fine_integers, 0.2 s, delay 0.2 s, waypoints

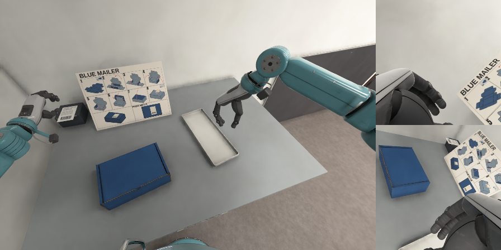R 471 -135 263, -27 -11 -96, 48 85 -23, 26, tips 15 27 125, 21 67 126, 4 68 125. L 573 515 256, 77 13 -62, -62 -7 -79, 24, tips 15 -27 124, 21 -67 125, 4 -66 125. Base. Head 0 48. Camera 121 0 645, 67 0 -75, 0 -100 0
47123,-13459,26297,-7707,-27962,2679,2609,1542,2662,12461,2088,6747,12567,430,6797,12508,57297,51547,25554,-17638,15423,-7171,2418,1521,-2745,12408,2111,-6685,12497,411,-6641,12511,0,0,0,16,8409

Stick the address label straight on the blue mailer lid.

47113,-13491,26282,-7703,-27960,2680,2566,1555,2644,12464,2112,6649,12494,431,6804,12505,60494,60598,26936,-17711,13783,-7417,2460,1543,-2658,12395,2108,-6690,12495,411,-6619,12569,9,-3,-4,19,8410
